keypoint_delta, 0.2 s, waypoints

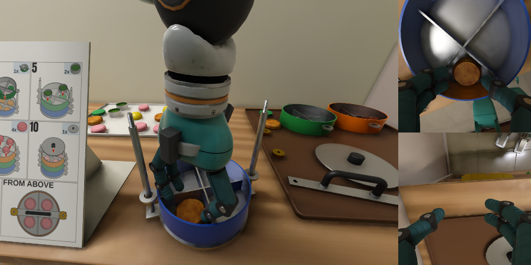R 474 156 78, 0 100 -1, -100 0 9, 57, tips 0 -38 145, 12 37 146, -12 36 146. L -14 202 154, -7 100 3, 78 8 -61, 47, tips 0 33 145, 12 -31 147, -12 -31 147. Base. Head 24 30. Camera 259, 0 50 87, 100 0 0

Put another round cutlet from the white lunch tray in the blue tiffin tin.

R500500499505501501496501500t500500500i500500500m500500500 L500498500504500497496500503t500501500i500499500m500499500 B499500500 E499500
